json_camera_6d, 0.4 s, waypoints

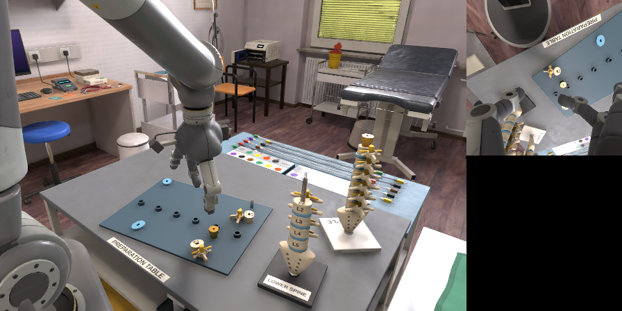R -71 82 747, 0 88 47, -41 -43 81, 61, tips 0 -50 175, 30 125 157, 0 35 162, -30 123 158. Base. Camera 1405, 1 -90 -43
{"arm": {"position": [-0.071, 0.082, 0.747], "rotation": [-0.914, 0.191, -0.358, -0.406, -0.429, 0.807], "gripper": 0.061, "thumb": [0.000, -0.050, 0.175], "index": [0.030, 0.125, 0.157], "middle": [0.000, 0.035, 0.162], "ring": [-0.030, 0.123, 0.158]}, "base": [0.000, 0.000, 0.000]}

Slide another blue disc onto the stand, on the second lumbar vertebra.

{"arm": {"position": [-0.135, 0.084, 0.793], "rotation": [-0.985, 0.081, -0.151, -0.171, -0.466, 0.868], "gripper": 0.045, "thumb": [0.000, -0.037, 0.168], "index": [0.030, 0.122, 0.160], "middle": [0.000, 0.029, 0.159], "ring": [-0.030, 0.122, 0.158]}, "base": [0.000, 0.000, 0.000]}
